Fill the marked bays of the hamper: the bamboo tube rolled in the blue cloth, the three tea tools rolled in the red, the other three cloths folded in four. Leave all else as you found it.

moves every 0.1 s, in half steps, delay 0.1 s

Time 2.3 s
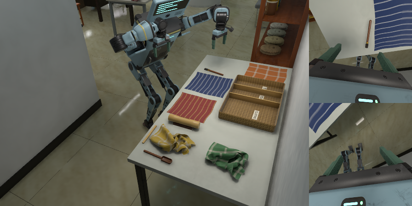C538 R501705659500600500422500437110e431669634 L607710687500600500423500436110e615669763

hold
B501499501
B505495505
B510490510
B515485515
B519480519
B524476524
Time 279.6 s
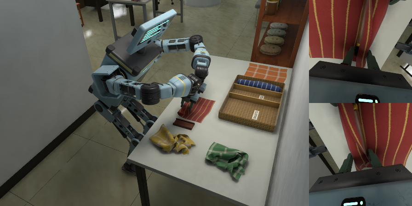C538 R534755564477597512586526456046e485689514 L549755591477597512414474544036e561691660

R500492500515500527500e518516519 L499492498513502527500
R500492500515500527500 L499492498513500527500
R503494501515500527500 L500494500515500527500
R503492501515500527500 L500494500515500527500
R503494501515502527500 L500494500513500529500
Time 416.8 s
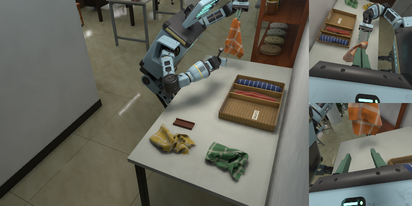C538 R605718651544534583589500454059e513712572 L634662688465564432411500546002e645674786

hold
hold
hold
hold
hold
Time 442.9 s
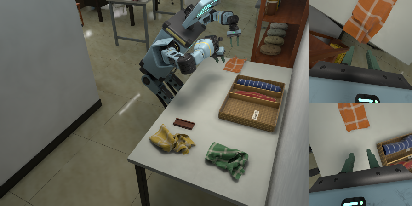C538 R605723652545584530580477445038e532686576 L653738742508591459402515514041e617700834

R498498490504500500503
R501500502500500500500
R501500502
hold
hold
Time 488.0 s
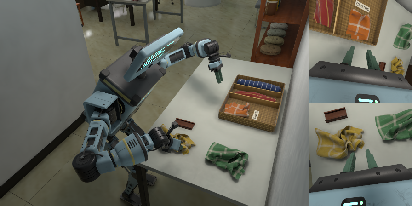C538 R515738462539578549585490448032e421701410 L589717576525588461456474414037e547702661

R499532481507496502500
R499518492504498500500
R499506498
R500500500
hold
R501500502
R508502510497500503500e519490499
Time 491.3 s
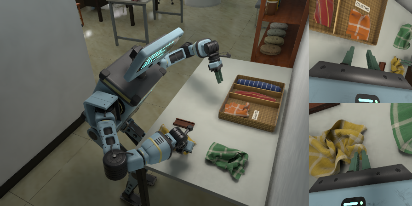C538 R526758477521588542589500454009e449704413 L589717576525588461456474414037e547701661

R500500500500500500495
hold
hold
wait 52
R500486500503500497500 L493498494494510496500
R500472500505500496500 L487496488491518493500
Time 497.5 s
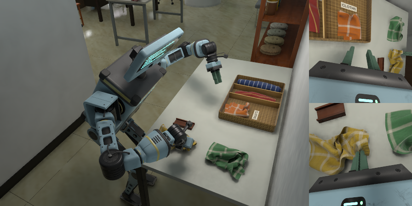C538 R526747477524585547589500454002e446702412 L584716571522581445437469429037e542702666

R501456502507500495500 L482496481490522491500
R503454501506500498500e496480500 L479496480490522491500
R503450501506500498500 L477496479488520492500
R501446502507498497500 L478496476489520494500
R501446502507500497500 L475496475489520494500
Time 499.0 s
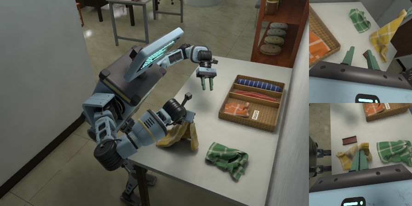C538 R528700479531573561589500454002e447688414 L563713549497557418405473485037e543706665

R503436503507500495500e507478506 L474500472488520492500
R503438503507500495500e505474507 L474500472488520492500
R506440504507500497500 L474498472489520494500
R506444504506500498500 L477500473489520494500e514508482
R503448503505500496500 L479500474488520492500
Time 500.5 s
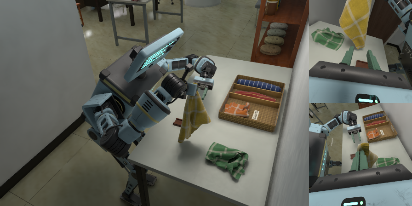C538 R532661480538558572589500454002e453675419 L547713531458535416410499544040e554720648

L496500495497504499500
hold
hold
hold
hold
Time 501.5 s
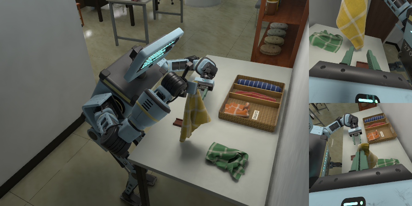C538 R532661480538557573589500454002e453675419 L547713531457534417411500546040e554721647

hold
hold
hold
hold
hold
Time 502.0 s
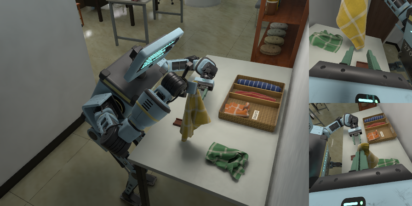C538 R532661480538557573589500454002e453675419 L547713531457534417411500546040e554721647

hold
hold
hold
hold
hold
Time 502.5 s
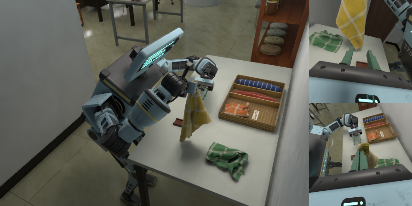C538 R532661480538557573589500454002e453675419 L547713531457534417411500546040e554721647

hold
hold
hold
hold
hold
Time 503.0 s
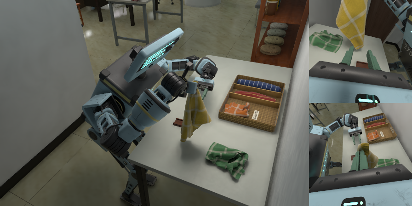C538 R532661480538557573589500454002e453675419 L547713531457534417411500546040e554721647

hold
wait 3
R498498501 L500498500
R498490501e518510502 L500490500e498502494
R498476501e529512504 L500478500e498504488
R500466500e528500506 L500466500e497498486
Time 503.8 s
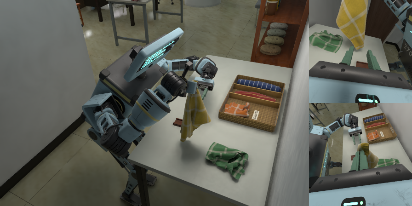C538 R532659481538557573589500454002e457676419 L547711531457534417411500546040e554721646

R498458501499498498500e527488509 L500458500499500498500e496492484
R498448501e527478513 L498446501e497482482
R498448501e525472514 L498448501e498478484
R498452501e518472512 L500454500e497476486
R501456502e513470510 L502458499e496472489
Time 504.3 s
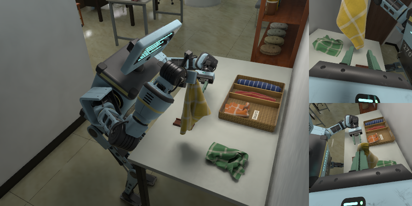C538 R532646481538557573589499454002e463671422 L547699531457534416411501546040e553716642

R501454502e511466511 L500454500e496468489
R498454501e511464511 L498454501e496468491
R498456501e508466510 L498454501e496468491
R498462501497500499500e505468509 L500460500e495470493
R498462501e504466509 L500462500e493468494
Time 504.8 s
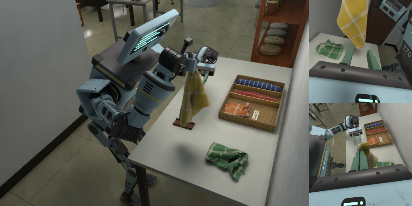C538 R531634481538557573589499454002e465661425 L547687531457534416411501546040e552708640

R498458501e504464509 L500460500499500498500e493466492
R501458502e502464510 L500460500e491466493
R500458500e500464511 L500458500e489464494
R498458501e501462513 L498456501e489462494
R498454501e499460515 L500454500e488460492
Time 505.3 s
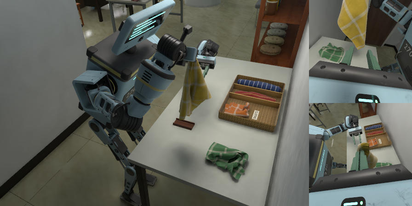C538 R531623481539557572589498454002e466651428 L547675531457534416411502546040e550698638

R500458500e498462516 L500460500e486462492
R500456500e498460518 L500458500e484462491
R503462501e497464520 L500462500e481464490
R504470499e495468521 L500468500e479466491
R506482498501500502500e493476522 L502482499501500502500e476472492
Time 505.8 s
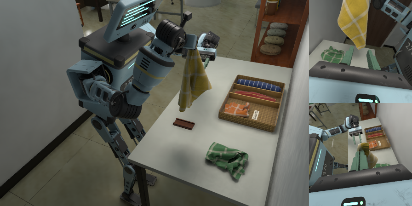C538 R531611481539557572589498454002e465641433 L547664531457534416411502546040e545688636

R507496497e501492519 L504496499501500504500e481490490
R507506497501500502500e506506510 L504506499e489504489
hold
R500494500
hold
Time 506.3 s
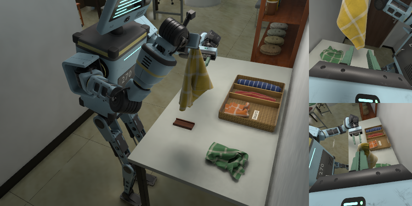C538 R533612480537557573589500454002e466641436 L547664531457534417411500546040e542688634

hold
hold
hold
hold
hold
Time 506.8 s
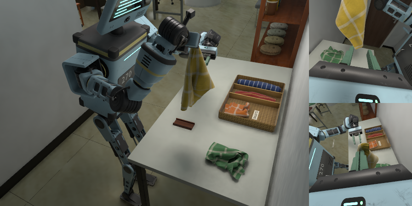C538 R533611480538558573589500454002e466640436 L547664531457534417411500546040e542688634

hold
hold
hold
hold
hold
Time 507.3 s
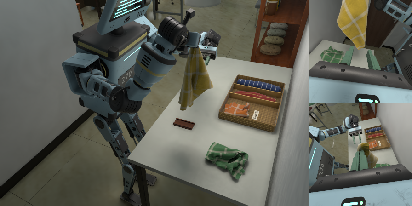C538 R532611480538558573589500454002e466640436 L547663531457534417411500546040e542688634

hold
hold
hold
hold
hold
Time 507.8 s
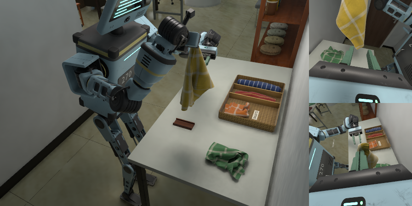C538 R532611480538558573589500454002e466640436 L547663531457534417411500546040e542688634

hold
hold
hold
hold
hold
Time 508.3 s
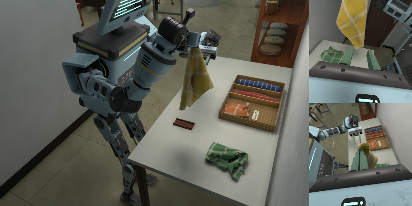C538 R532611480538558573589500454002e466640436 L547663531457534417411500546040e542688634

hold
hold
hold
hold
hold
R500500500500502500500 L497500499
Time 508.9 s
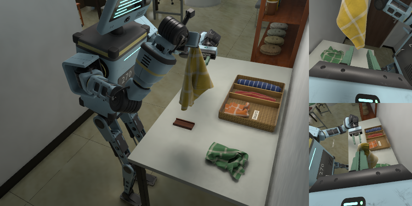C538 R532611480538558573589500454002e466640436 L547663531457534417411500546040e542688634

R498498501502508499500 L497508499496494501500
R498498501502516499500 L495514498492490501500
R498498501502522499500 L493518498487488501500
R498496501502522499500 L490518497487486501500
R497498499500522500500 L492522497488486502500
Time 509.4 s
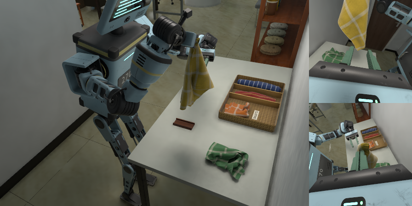C538 R532610480548556567581500442002e463642433 L546667530464527411408503538040e538693639

R498496501500520500500 L492522497488488502500
R498496501501520497500 L492522497487488501500
R498496501501520497500 L492524495487486501500
R496496501500522500500 L489528494487486501500
R496494501500522500500 L488530492488488502500
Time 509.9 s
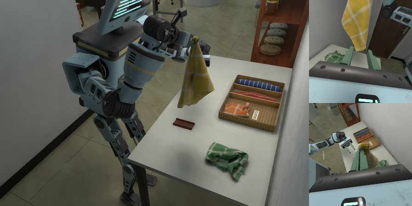C538 R531609481561556556568499427002e459642431 L543673529475516404404505526040e529701644

R498496501502520499500 L489530489488488502500
R498498501502520499500 L489532489487488501500
R498496501502522499500 L490534487487488501500
R496494501499522498500 L488534485488486502500
R498496501499520498500 L490534485488486502500
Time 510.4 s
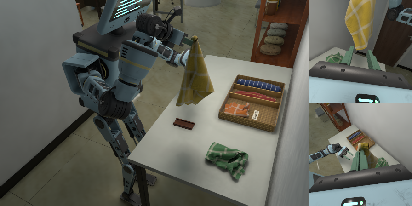C538 R531608481572554544552499415002e456640429 L540682526487505401401506514040e519710645

R498496501502520499500 L489532483487488501500
R498496501502522499500 L491532482487488501500
R498496501500522500500 L490530480488486502500
R498498501500522500500 L493530481488486502500
R498496501502522499500 L493526481487488501500
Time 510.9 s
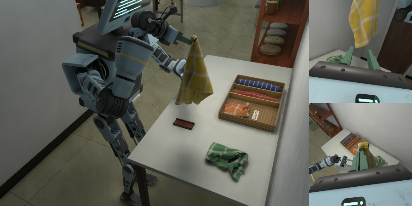C538 R530607481579554529535500406002e455637429 L538690521499493400400505501040e508719642

R498498501501520497500 L495524481488488502500
R498498501499518498500 L495522481488488502500
R500498500500512500500 L495520481489486500500
L495518482489486500500
L496516484488488502500
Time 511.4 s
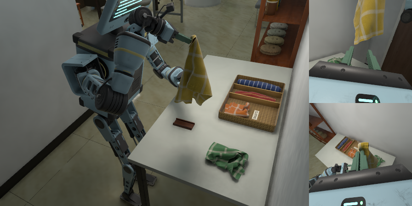C538 R530606481583553519522500402002e455634430 L537696516511482402401504488040e496726636

L496516484488488502500
L499514486487486501500
L497512486487488501500
hold
L499502498498498501500
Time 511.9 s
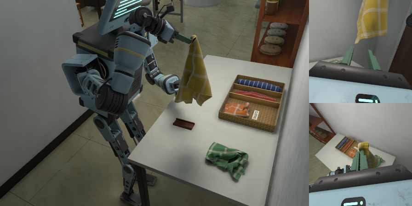C538 R530607481583553519522500402002e455634430 L536699512521473406402500478040e483731627

R500500500
hold
hold
hold
hold
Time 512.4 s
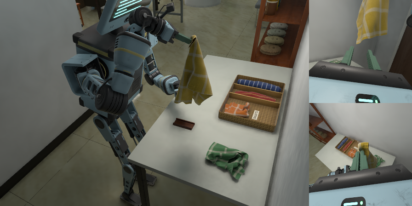C538 R530607481583553519522500402002e455634429 L536699513521473406402500478040e483731627

hold
hold
hold
hold
hold
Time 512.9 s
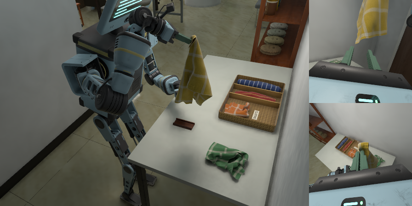C538 R530607481583553519522500402002e455634429 L536699513521473406402500478040e483731627

hold
hold
L509496484
L516490468500500500497
L519488460
L520490462
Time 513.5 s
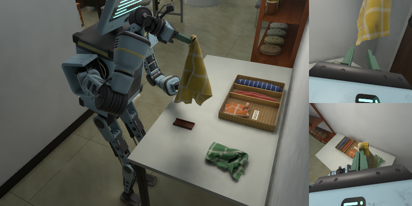C538 R530607481583553519522500402002e455634429 L539698507521473406402500478037e488731623

L520490462
L519490465
L511494479e525494486
L503498492e513496499
hold
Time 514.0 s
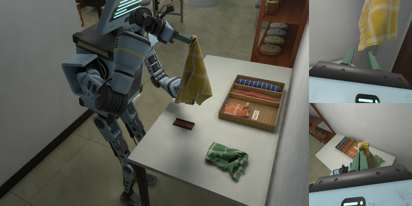C538 R530607481583553519522500402002e454634429 L542696500521473406402500478037e494730617

hold
hold
hold
hold
hold
L503498492500500500497
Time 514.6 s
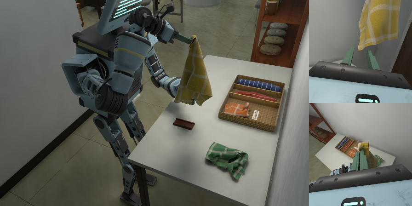C538 R530607481583553519522500402002e454634429 L542696500521473406402500478037e494730617

L509494484
L511492479
L512494480500500500496
L510494481
L508494482
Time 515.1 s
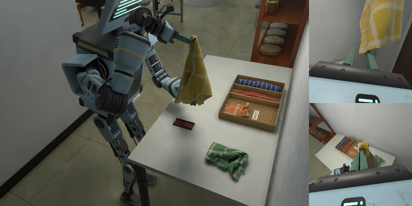C538 R530607481583553519522500402002e454634429 L544694496521473406402500478030e498729613

L506496489
hold
hold
L500500500500498500491
hold
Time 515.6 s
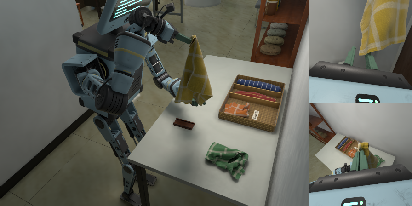C538 R530607481583553519522500402002e454634429 L545693494521473406402500478030e499729611

hold
hold
L498500501500502500491
hold
hold
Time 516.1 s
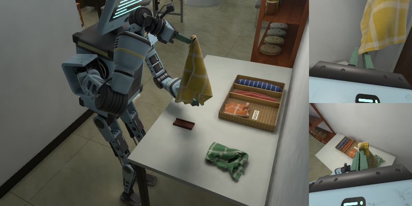C538 R530607481583553519522500402002e454634429 L545693494521473406402500478012e499729611

hold
L502500499500498500494
L502500499500500500494
L500500500500500500495
hold
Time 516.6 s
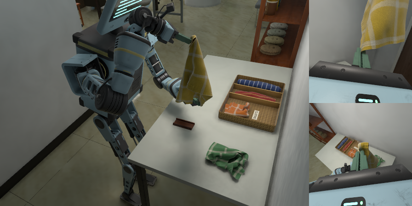C538 R530607481583553519522500402002e454634429 L545694494521473406402500478002e499728611

hold
hold
hold
hold
hold
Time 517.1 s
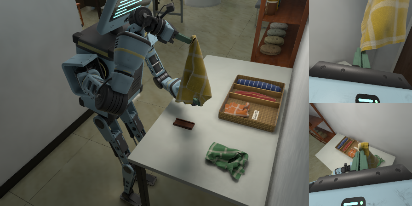C538 R530607481583553519522500402002e454634429 L545694494521473406403500478002e499729611

hold
hold
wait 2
R493502488502496499500 L501496504508504499500
R487504477501492497500 L506492510514504499500e549480532
R485506472501490497500 L508488514518504495500e534486521
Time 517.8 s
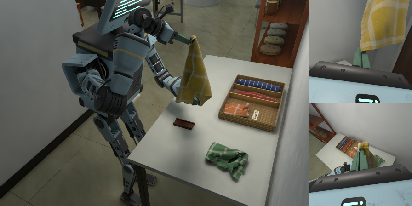C538 R529607479583552521525500403002e452636428 L546693495520477405402502479002e504726615

R485508472501490497500 L505490513518506497500e508498503
R483510468501490497500 L508490514518506497500
R483512468501490497500 L508488514518504497500
R484516470504488499500 L507486512518504495500
R484518470504488499500 L507484512518504495500
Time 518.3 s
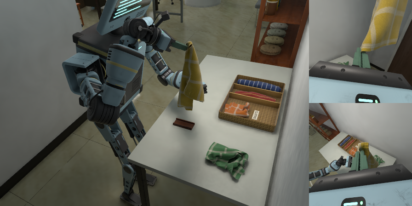C538 R524610471581550530534501406002e445644423 L548690499515493401402508485002e507725615

R483520468501490497500 L508484514518506497500
R483524468501490497500 L508482514518506497500
R484530470501490497500 L508482514518504497500
R483534468502490499500 L506478515518504495500
R482540470502490499500 L506476515518504495500
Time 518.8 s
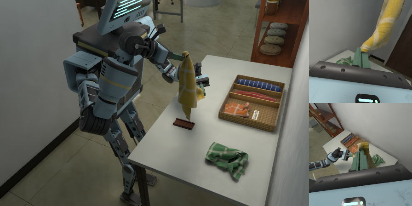C538 R520617462579548539543502410002e436652420 L550685503511509401401513491002e516720616

R485544472501490497500e453534490 L506476515518506497500
R485548473501488497500 L506474515516506498500
R486550475501488497500 L506472515516506498500
R488556479504490499500 L506470515518504497500
R491558482504490499500 L505470513518504495500
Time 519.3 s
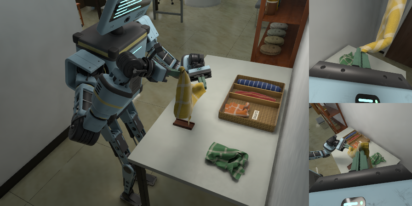C538 R516631456575546547552502415002e424662418 L551678507507525403401517498002e527712617

R492562486501490497500 L505470513518506495500e539464489
R494564490501490497500 L505468513518506497500e538460487
R496566495502490499500 L504466511518504497500
R497566499502490499500 L502466512518504497500
R501568502501490497500 L502468512518506497500
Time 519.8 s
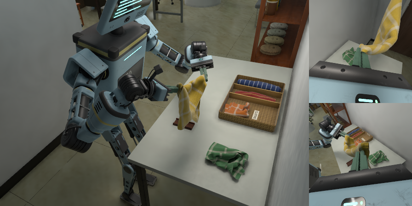C538 R514648453571544555560502420002e415672420 L552669510504540409402520505002e537701614

R502568506501488497500 L502466512518506497500
R504566509501488497500 L501466508518506495500
R504564511502490499500 L501466508518504495500
R506562515502490499500 L501466508518504497500
R507560517501490497500 L500466506516506498500
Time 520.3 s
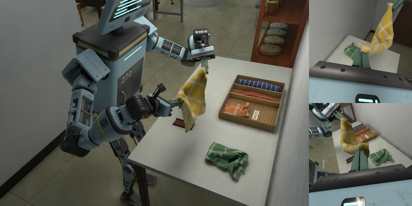C538 R515665456566542562568502427002e413681423 L553660513501555416403522513002e546687610

R507558519501490497500 L500468506516506498500
R510556520502490499500 L500468504518504497500
R511552522502490499500 L498468505518504497500
R511550522501490497500 L500470504518504495500
R509548524501490497500e509522512 L499472503518506495500
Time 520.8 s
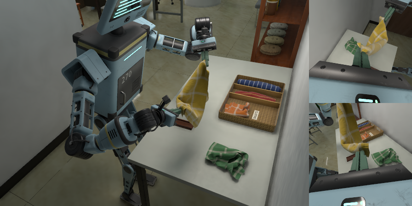C538 R517680462561539569575502433002e414690427 L553652514499568426405522521002e551673604

R511544524501490497500 L496474501518506497500
R511540522501490497500 L496476501518504497500
R511538524501488497500 L498476501516504496500e508446486
R511534522501488497500 L498476501516506498500e507444491
R511532524502490499500 L498476501518506497500e505442490
